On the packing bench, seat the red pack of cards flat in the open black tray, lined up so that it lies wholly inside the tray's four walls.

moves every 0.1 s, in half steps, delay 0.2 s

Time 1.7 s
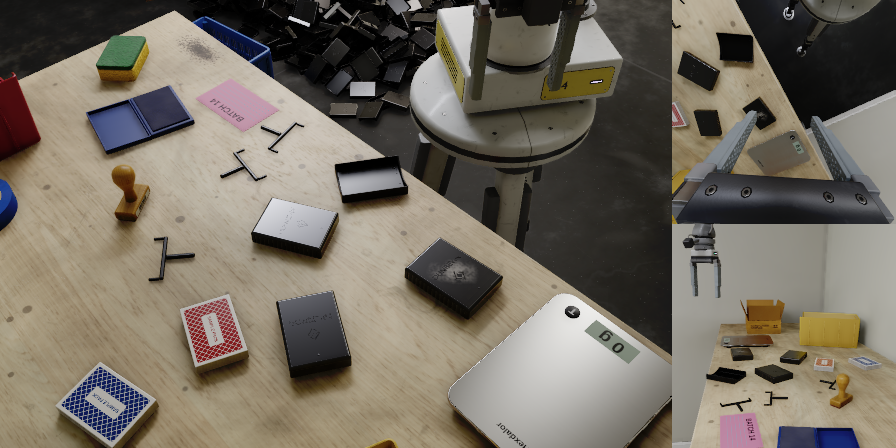C547 R547626411500600500599500514080e566553493

hold
R492502496
R481504492497500500500
R460508481496498498500
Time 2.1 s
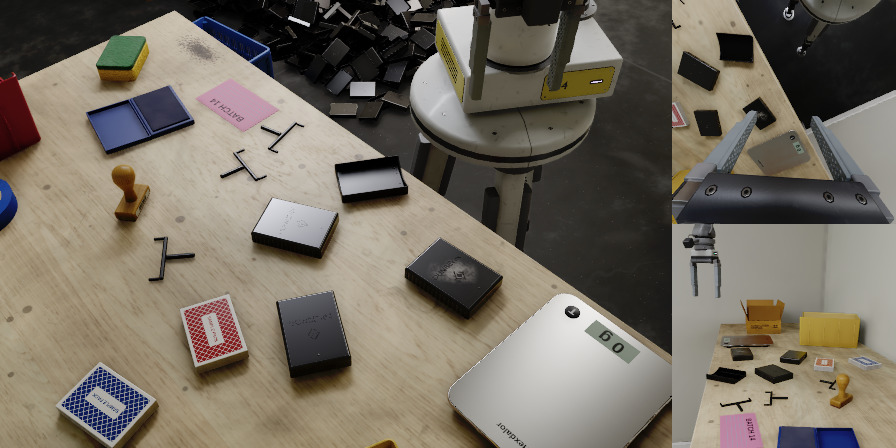C547 R546626410500600500599500514080e566553493

R439512472493496498500
R416520462490496497500
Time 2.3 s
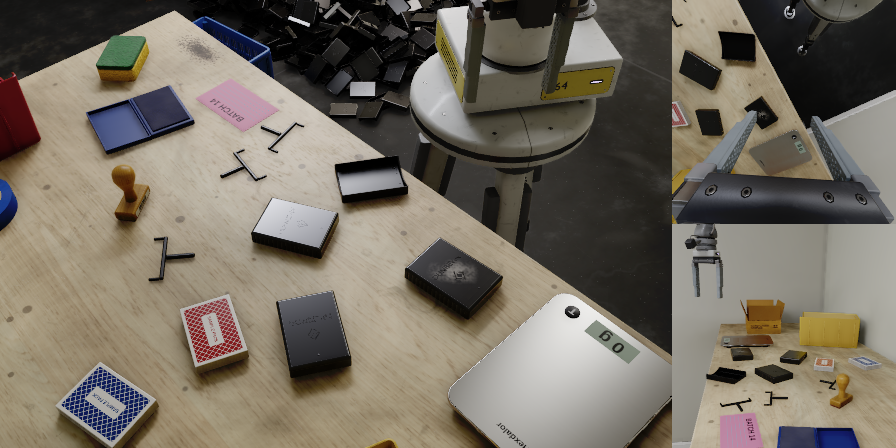C547 R543627409501600499599500514080e565553491

R402524457486494498500
R396528455485494497500
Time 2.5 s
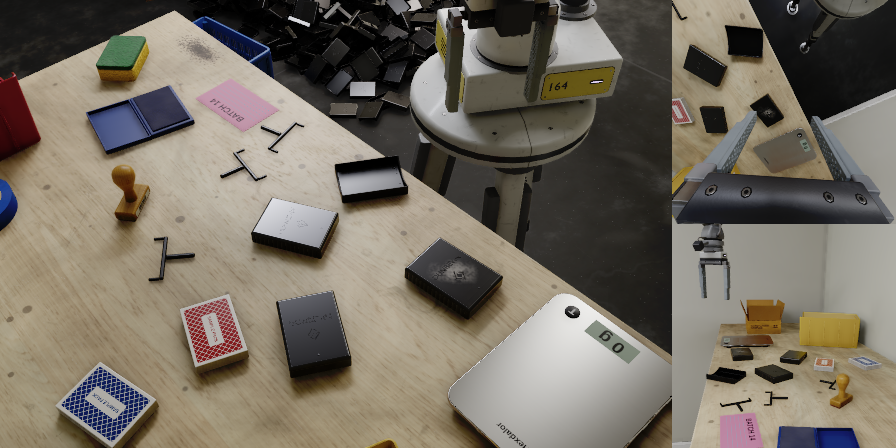C547 R535629405502600496599499516080e563554488

R393530452485494497500
R396530452482494496500
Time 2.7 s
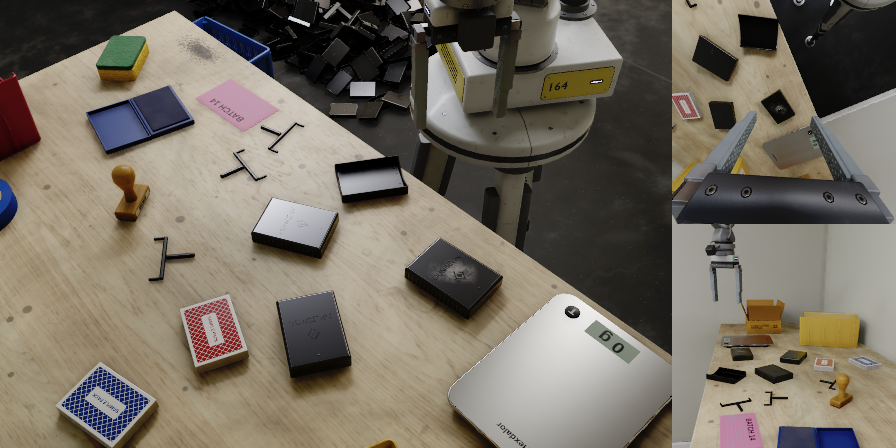C547 R525631401503600491598499518080e559556483

R397532454482492496500
R397534454482492496500
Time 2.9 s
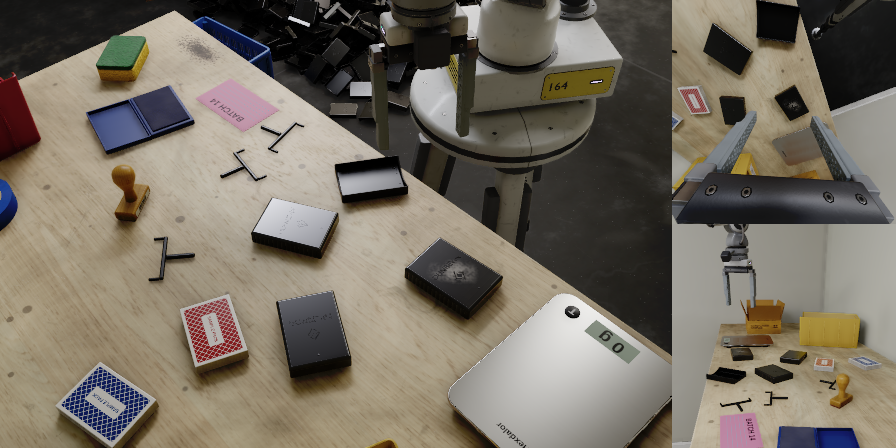C547 R515634396505599486598498520080e554559478

R396538452482492496500
R399540453482492496500
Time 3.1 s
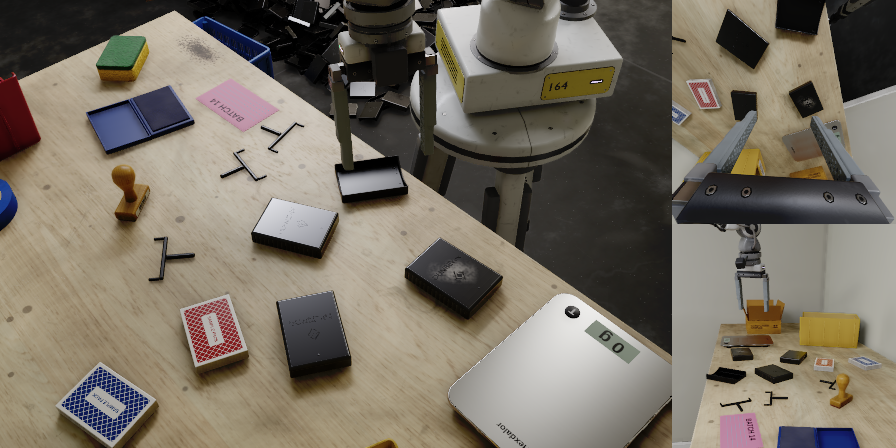C547 R505638392507598480597498523080e548562474

R400540454480492498500
R400544454480492498500
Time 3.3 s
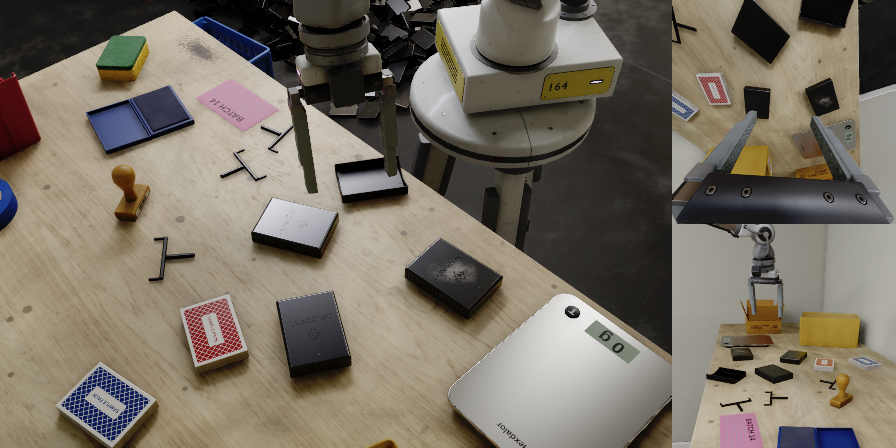C547 R492642386509596473596498527080e541566470

R401546456482494496500
R406550455483494495500
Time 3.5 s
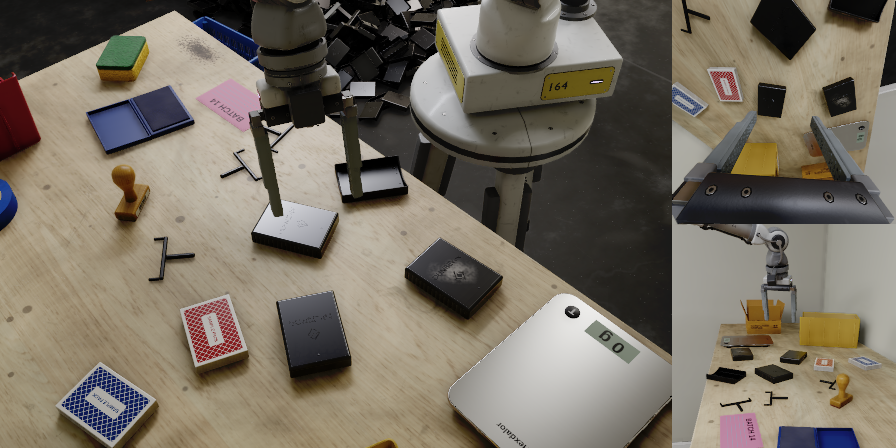C547 R485646382510594469596499529080e534572466

R406554455483494495500
R411558455485494497500
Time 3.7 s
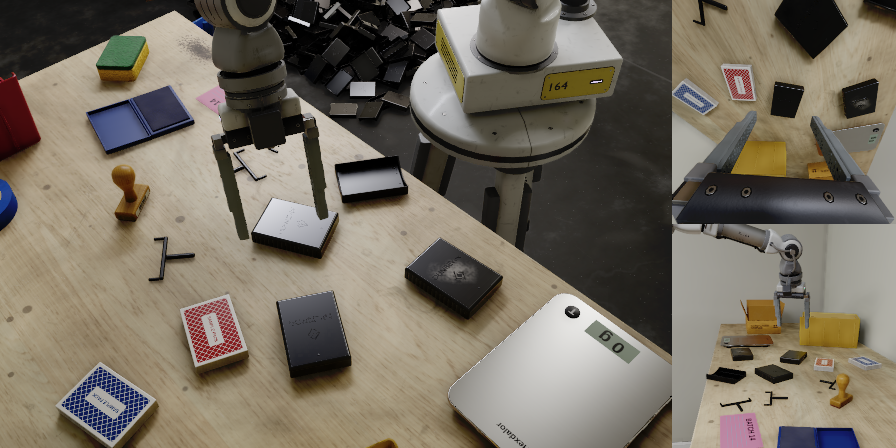C547 R475650378513593464595499531080e525580462

R420562456486496498500
R436564461490496500500
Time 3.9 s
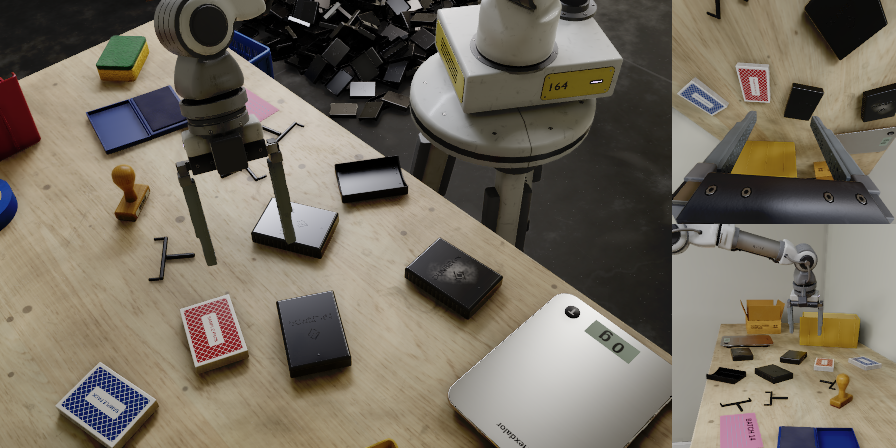C547 R466656374515590460594499533080e517589459

R454560470494498499500
R474548480
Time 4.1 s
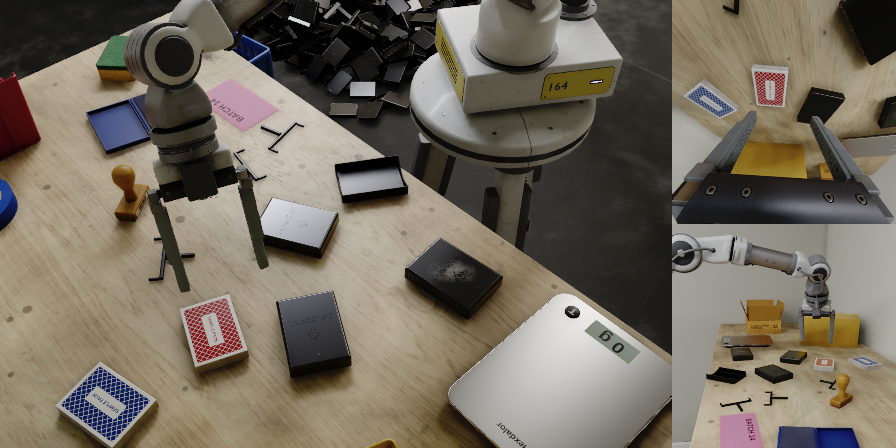C547 R458664369516589457594500535080e511600456

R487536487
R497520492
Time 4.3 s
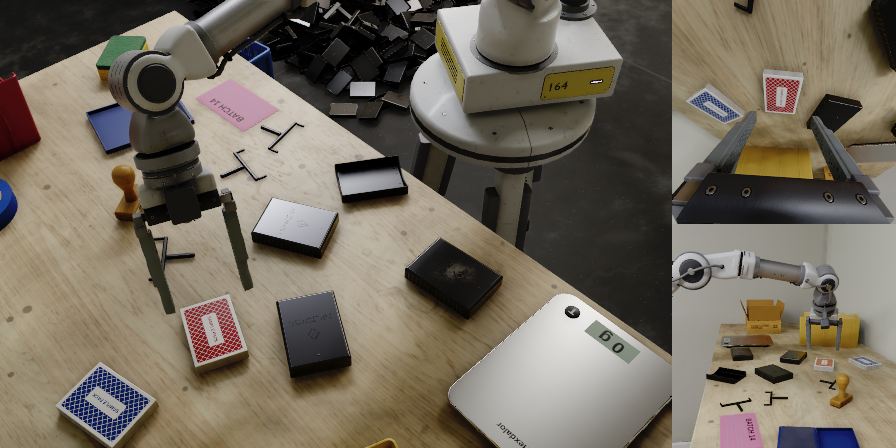C547 R457668368517588456594499535080e508608454

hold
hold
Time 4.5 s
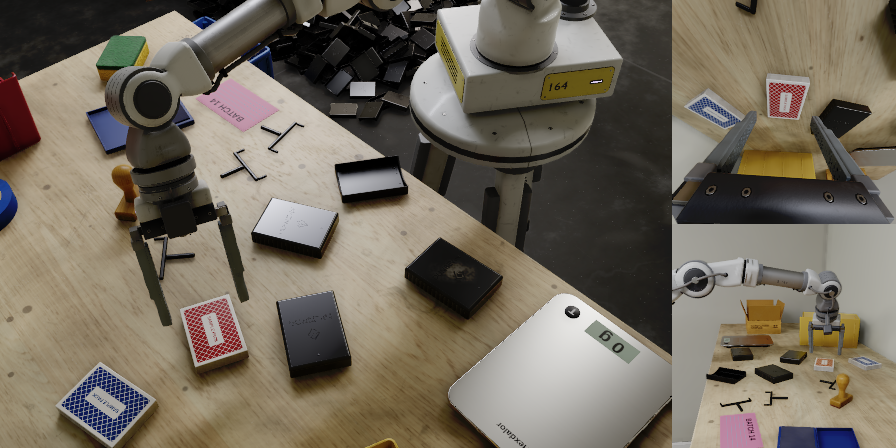C547 R456670367517588456594500535080e508610453

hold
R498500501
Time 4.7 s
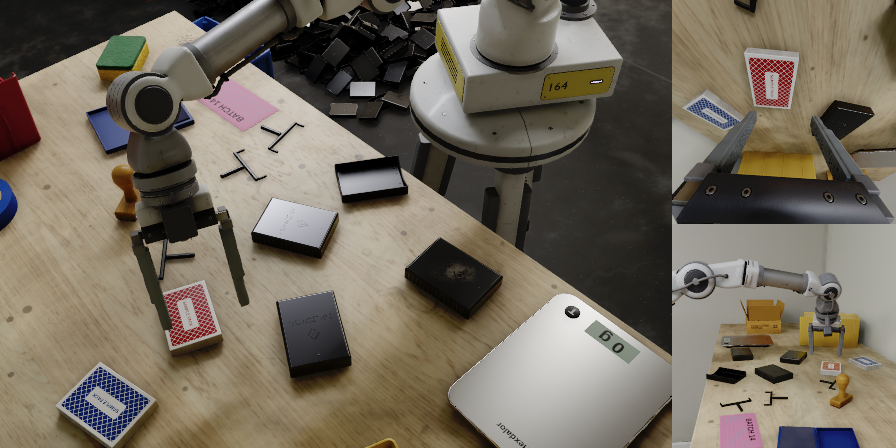C547 R456670367516588456594500535080e508610453

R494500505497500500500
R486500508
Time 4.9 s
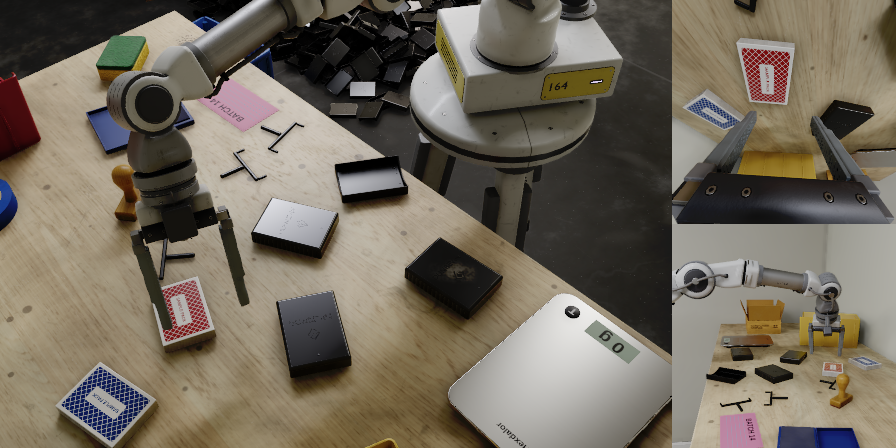C547 R456670367516588456594500535080e508610453

R474500518493500498500
R464504526489500496500
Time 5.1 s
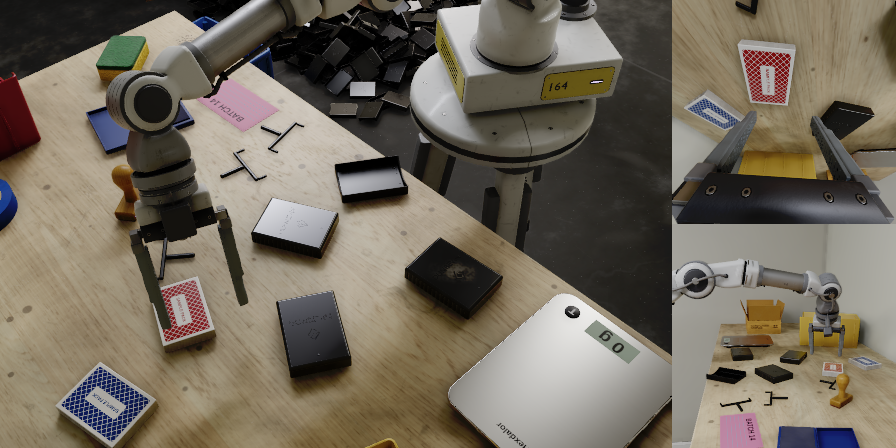C547 R455670368516588455594500535080e507610454

R460512529486500496500
R464520526486498496500
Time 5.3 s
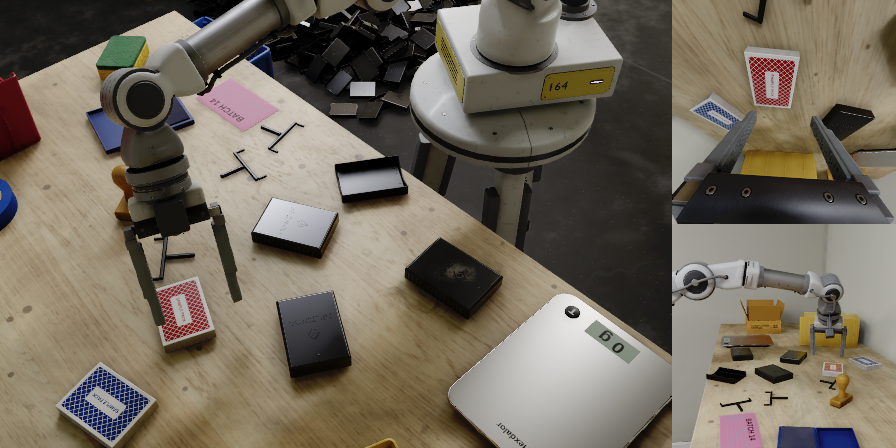C547 R452671370517586452594500535080e505611456

R476530514
R487530506
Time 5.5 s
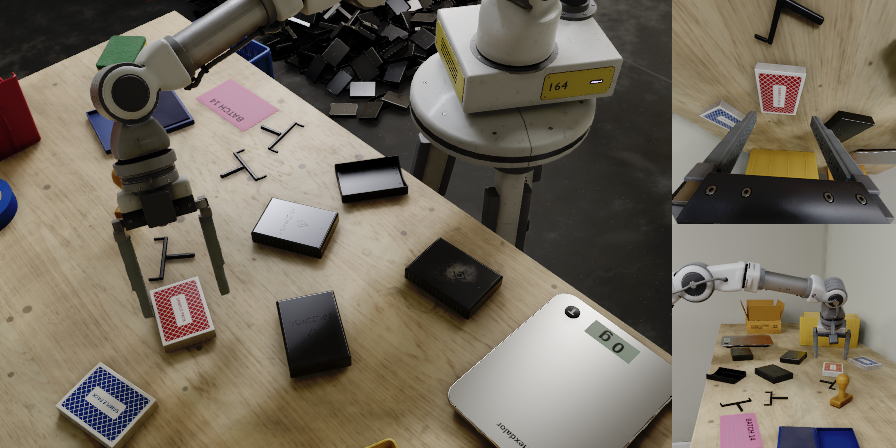C547 R448672372519584449594500535080e502612459

R498524497
R499516498
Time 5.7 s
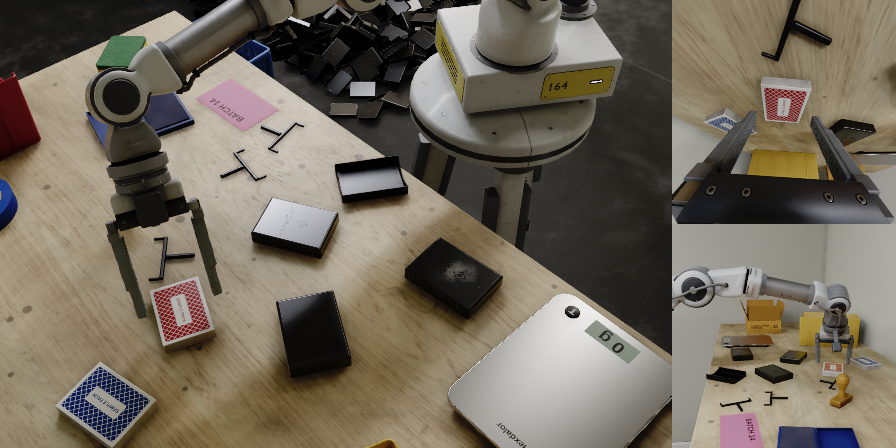C547 R446676373520583447594500535080e501615459

R500510497
hold
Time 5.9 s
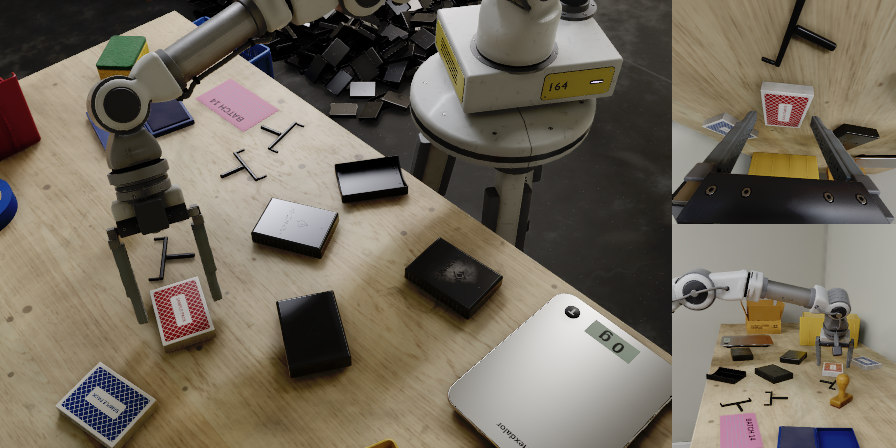C547 R446677373520583447594500535080e500616459

hold
hold
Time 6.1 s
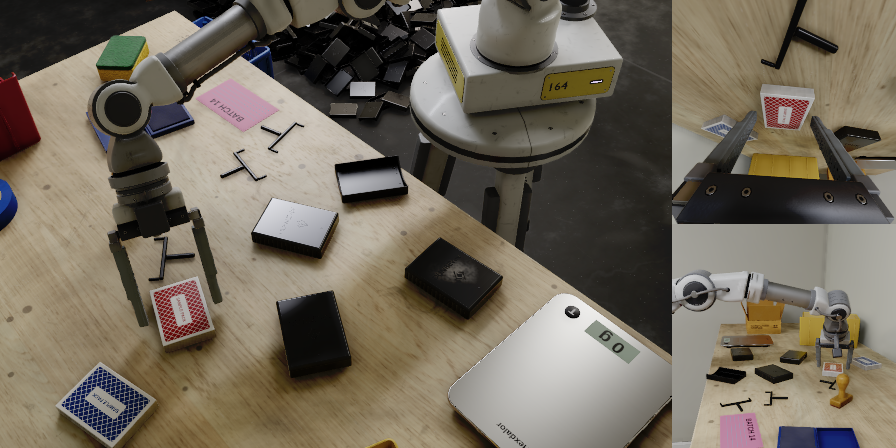C547 R446678373520583447594500535080e500616459

R498498501500500500480
hold
